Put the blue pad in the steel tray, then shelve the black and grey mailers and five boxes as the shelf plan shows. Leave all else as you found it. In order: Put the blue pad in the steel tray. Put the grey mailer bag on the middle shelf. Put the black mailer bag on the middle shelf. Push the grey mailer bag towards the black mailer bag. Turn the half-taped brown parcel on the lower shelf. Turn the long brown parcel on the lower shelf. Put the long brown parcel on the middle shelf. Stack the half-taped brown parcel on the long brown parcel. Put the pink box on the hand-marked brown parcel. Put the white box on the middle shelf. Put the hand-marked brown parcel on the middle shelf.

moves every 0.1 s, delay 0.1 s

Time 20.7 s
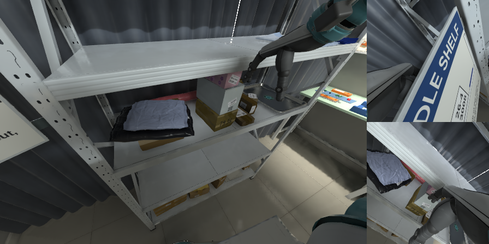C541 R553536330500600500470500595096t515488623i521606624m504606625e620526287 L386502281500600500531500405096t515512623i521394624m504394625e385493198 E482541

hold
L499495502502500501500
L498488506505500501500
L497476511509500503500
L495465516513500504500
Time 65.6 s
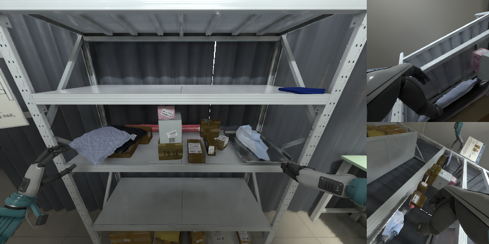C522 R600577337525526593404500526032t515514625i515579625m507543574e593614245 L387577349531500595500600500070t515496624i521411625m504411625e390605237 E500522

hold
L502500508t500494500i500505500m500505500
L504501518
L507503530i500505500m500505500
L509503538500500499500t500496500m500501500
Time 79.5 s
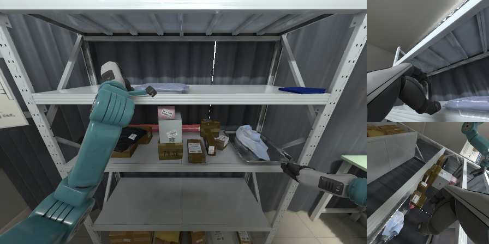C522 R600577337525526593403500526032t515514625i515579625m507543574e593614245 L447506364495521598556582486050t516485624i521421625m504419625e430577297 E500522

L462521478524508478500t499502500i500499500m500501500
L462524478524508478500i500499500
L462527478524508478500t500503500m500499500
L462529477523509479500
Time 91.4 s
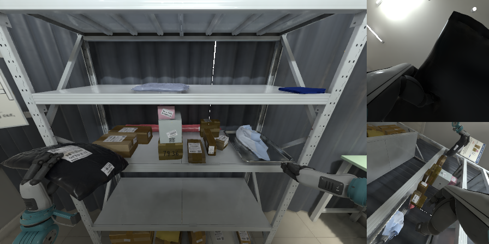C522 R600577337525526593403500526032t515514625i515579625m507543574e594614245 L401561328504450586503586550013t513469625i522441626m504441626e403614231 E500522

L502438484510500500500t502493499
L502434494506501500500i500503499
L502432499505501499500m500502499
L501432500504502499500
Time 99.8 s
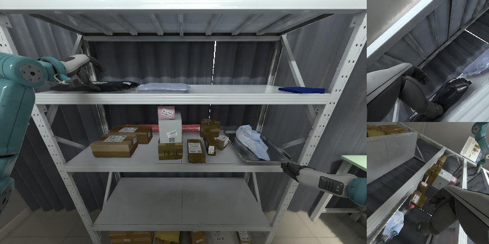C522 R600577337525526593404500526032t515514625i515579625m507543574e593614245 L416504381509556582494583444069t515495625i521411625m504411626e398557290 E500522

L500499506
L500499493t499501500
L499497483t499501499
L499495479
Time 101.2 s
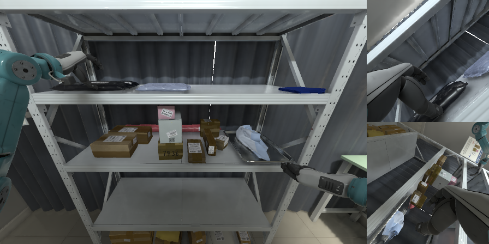C522 R600577337525526593404500526032t515514625i515579625m507543574e593614245 L417502377509556582494583444070t515496625i521411625m504411626e396557289 E500522

L523484483499500500500
L538487487
L552492495498500500500
L560496501
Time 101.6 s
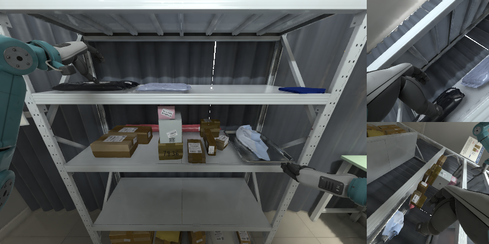C522 R600577337525526593404500526032t515514625i515579625m507543574e594614245 L426496371509557582494582444070t515496625i521411625m504411626e399553292 E500522

L564497503498501500500
L565497503
L565498503498501500500
L564499503498501501500
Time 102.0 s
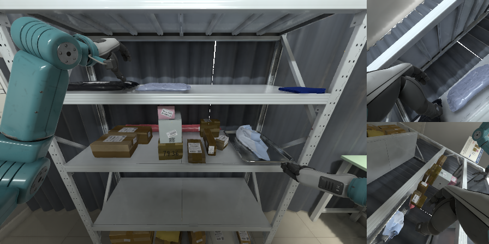C522 R600577337525526593404500526032t515514625i515579625m507543574e593614245 L451495371509559580494581442070t515496625i521411625m504411626e413549299 E500522

L564498503498501501500e538482508
L565497503498501500500e529473503
L564497503e530469501
L563498503499501500500e538474500
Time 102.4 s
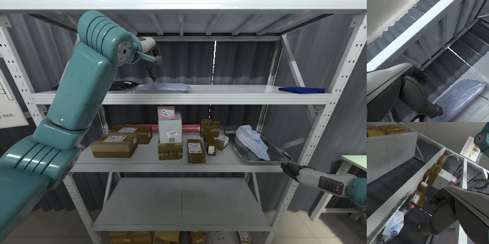C522 R600577337525526593404500526032t515514625i515579625m507543574e593614244 L478494372510561578492579439070t515496625i521411625m504411626e429541302 E500522

L564499504498501500500
L561498503498501500500e546477494
L556498502e537472490
L542498501499501500500e524472488
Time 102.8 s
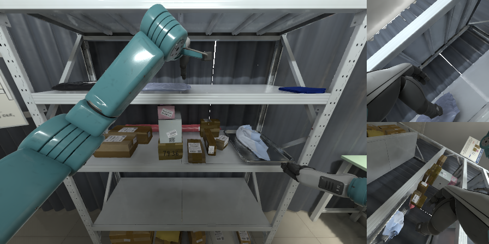C522 R600577337525526593404500526032t515514625i515579625m507543574e593614244 L505494374510564576492577437070t515496625i521411625m504411626e446530301 E500522

L528499501e517479490
L515499502e511488494
L506499501e503494497
Le500499500
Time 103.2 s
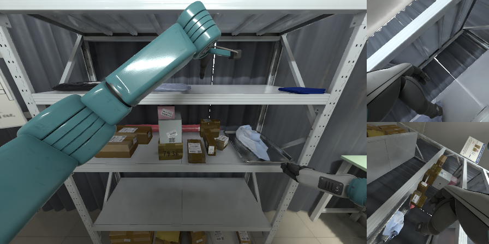C522 R600578337525526593404500526032t515514625i515579625m507543574e593614244 L518493374510565576491576436070t515496625i521411625m504411626e455522297 E500522

L499500500
hold
B501500500
B509500500
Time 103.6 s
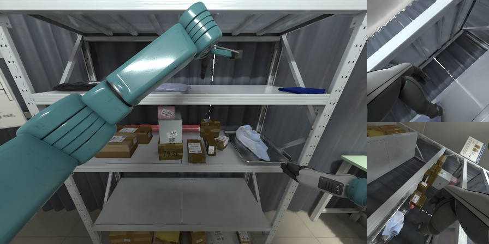C522 R600577337525526593404500526032t515514625i515579625m507543574e593614244 L519493374511564576491576436070t515496625i521411625m504411626e455521297 E500522

B523500500
B539500500
B550500500
B555499500
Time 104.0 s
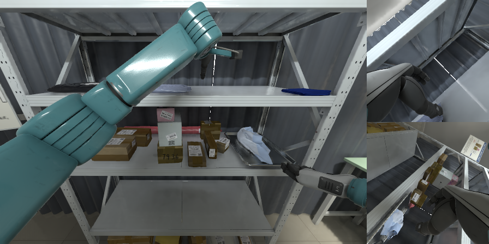C522 R600577337525526593404500526032t515514625i515579625m507543574e593614245 L519493374511564576491577436070t515496625i521411625m504411626e455522298 E500522

B554499500
B547500500
B536500500
B520500500
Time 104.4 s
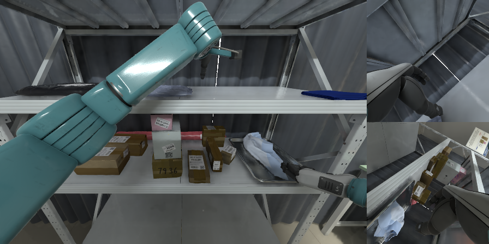C522 R600578337525526593404500526032t515514625i515579625m507543574e593614244 L519493374511565576491576436070t515496625i521411625m504411626e455521296 E500522

hold
hold
hold
hold
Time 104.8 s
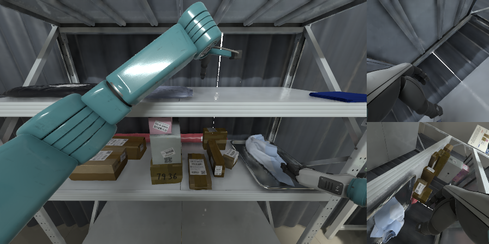C522 R600577337525526593404500526032t515514625i515579625m507543574e593614245 L519493374511564576491576436070t515496625i521411625m504411626e455521297 E500522

hold
hold
hold
hold
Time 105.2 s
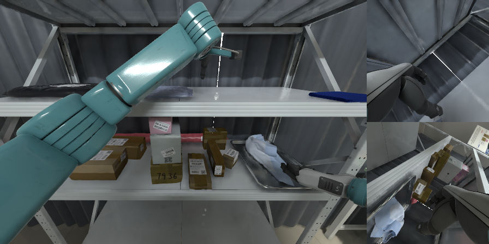C522 R600578337525526593404500526032t515514625i515579625m507543574e593614244 L519493374511565576491576436070t515496625i521411625m504411626e455521297 E500522

hold
hold
L500508499e494502502
L500517498e488505504
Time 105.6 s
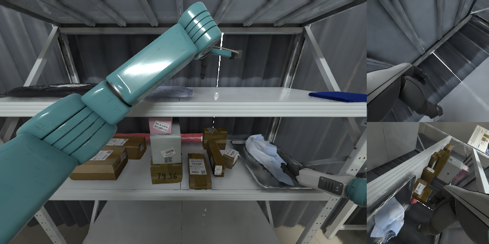C522 R600578337525526593404500526032t515514625i515579625m507543574e593614244 L519493374511565576491576436070t515496625i521411625m504411626e455521297 E500522

L498526498e481506505
L495529499e478507505
L486522499
L479511499
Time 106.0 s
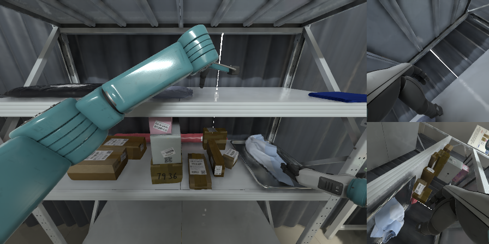C522 R600578337525526593403500526032t515514625i515579625m507543574e593614244 L518503374511564576491577436070t515496625i521411625m504411626e448524299 E500522

L473503500
L472501500
L471500500
L471500500
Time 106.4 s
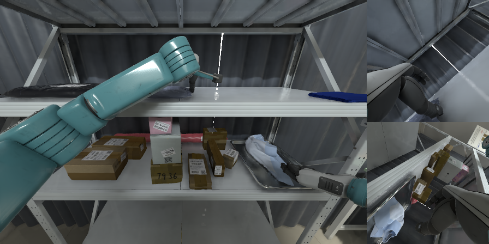C522 R600578337525526593403500526032t515514625i515579625m507543574e593614244 L508505373511564576491577436070t515496625i521411625m504411626e438527301 E500522

L471500500
L474500500t499500499
L483498501
L493495501
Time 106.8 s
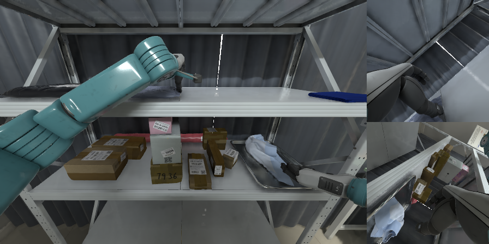C522 R600578337525526593403500526032t515514625i515579625m507543574e593614244 L496506373511564576491577436069t517495625i521411625m504411626e428529300 E500522

L504492500t497501500
L510492499
L508495499t497501500
hold
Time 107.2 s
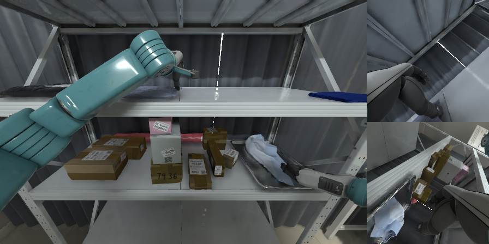C522 R600578337525526593404500526032t515514625i515579625m507543574e593614244 L497503373511565576491576436070t516496624i521411625m504411626e429528300 E500522

hold
Lt501500500
hold
hold
L503491498t501502500i500497500m500497500
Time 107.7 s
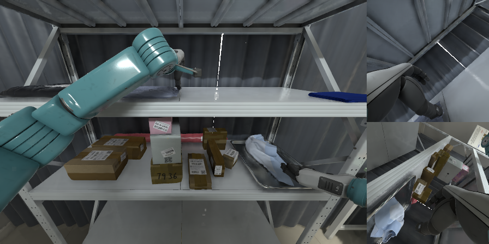C522 R600578337525526593404500526032t515514625i515579625m507543574e593614244 L497503373511565576491576436070t515496624i521411625m504411626e430528300 E500522

L505483494500501501500t500507500i500492500m500492500
L502480484498502503500t500512500i500490501m500486500
L495482474496504505500t500516498i500484498m500483499
L485488460493506507500t501517494i500483494m500482495
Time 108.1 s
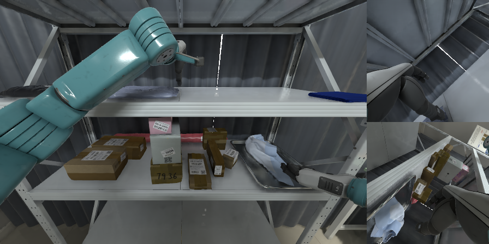C522 R600578337525526593404500526032t515514625i515579625m507543574e593614244 L498496369510566574488575435090t515506624i521401626m504401626e431524299 E500522

L477495450491509510500t500516492i500481490m500482491
L473504444490511513500t500518490i500483489m500482488
L471513443490512514500t497517488i500482487m500485488e462496487
L471522445490513514500t499511491i500488489m500489491
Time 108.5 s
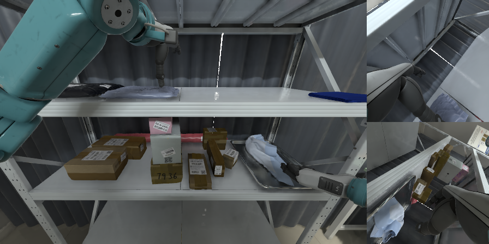C522 R600578337525526593403500526032t515514625i515579625m507543574e593614245 L489496348509576565468564430096t515526616i521380617m504378616e421520296 E500522

L470528448491513514500t501505495
L470534452492514514500t502502497
L470539455492514513500
L469543460492513513500
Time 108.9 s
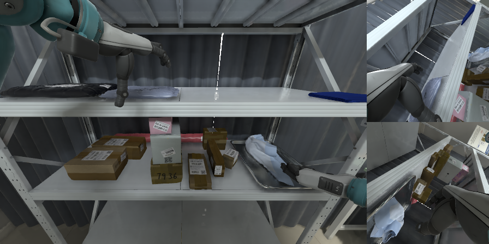C522 R600578337525526593403500526032t515514625i515579625m507543574e593614244 L476508326505583555444548433096t515535608i521371608m504370609e405523290 E500522

L468548467492512513500
L468552477493510513500
L468556488493508512500
L469557503494504511500
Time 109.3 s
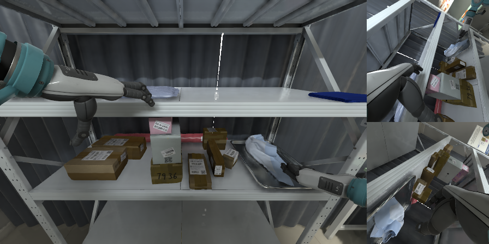C522 R600578337525526593403500526032t515514625i515579625m507543574e593614245 L463528314497588547426530440096t515535607i521371608m504370609e390534283 E500522

L471556517495500509500
L474553530497495507500e481527479
L477549539500492505500
L482543546502489503500
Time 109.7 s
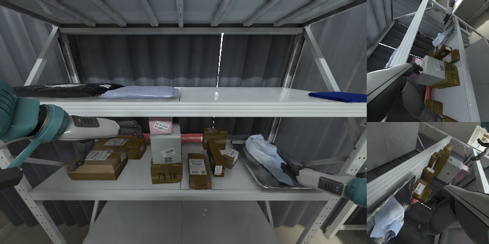C522 R600578337525526593403500526032t515514625i515579625m507543574e593614244 L451551322486590542425518437096t515535607i521371608m504370609e379548274 E500522

L487539551504488501500
L493537556506487501500
L498535558508487501500
L501534559509487501500
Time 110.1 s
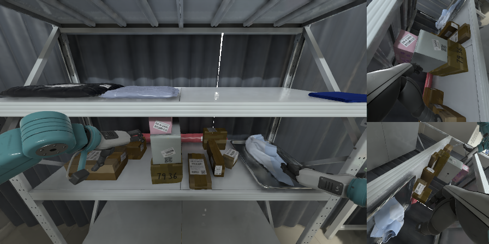C522 R600578337525526593404500526032t515514625i515579625m507543574e593614245 L445568343476587544436520426096t515535607i521371608m504370609e380557274 E500522

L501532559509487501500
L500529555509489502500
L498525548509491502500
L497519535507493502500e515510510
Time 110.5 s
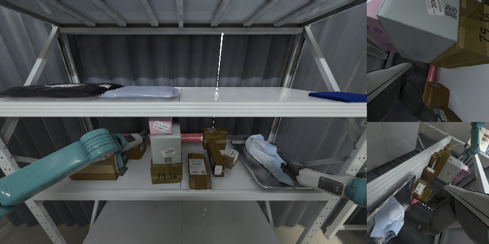C522 R600578337525526593404500526032t515514625i515579625m507543574e593614244 L445581366467581548448527419096t515535607i521371608m504370609e390566282 E500522

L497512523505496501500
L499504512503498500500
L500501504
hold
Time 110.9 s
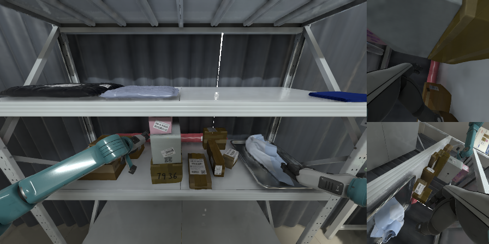C522 R600577337525526593404500526032t515514625i515579625m507543574e593614244 L443585375463578551453531418096t515535607i521371608m504370609e395569285 E500522

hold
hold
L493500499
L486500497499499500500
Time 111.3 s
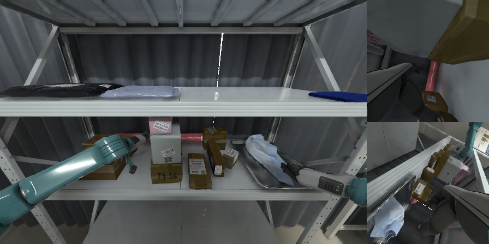C522 R600577337525526593404500526032t515514625i515579625m507543574e593614245 L443585375463578551453531418096t515535607i521371608m504370609e395569285 E500522

L481500494499495500500
L479500493500492500500
L478500493500490500500t499501500
L479499493500490500500
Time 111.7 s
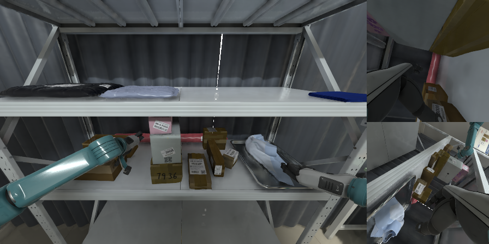C522 R600577337525526593403500526032t515514625i515579625m507543574e593614245 L435585372459578547459531414096t517535607i521371608m504370609e391569282 E500522

L489499494t497501499
L500500494500501501500
L508501494500505501500t496501499
L511501494500506500500
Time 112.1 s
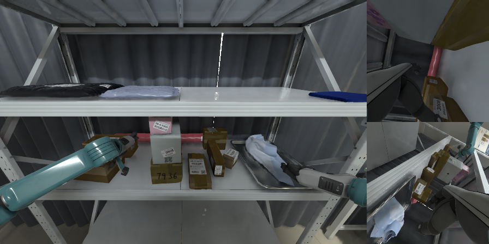C522 R600577337525526593404500526032t515514625i515579625m507543574e593614244 L432584370456578545464531412096t515535607i521371608m504370609e390569281 E500522

L508500496t500501500
L504500499500502500500t501500500
L501500500
hold
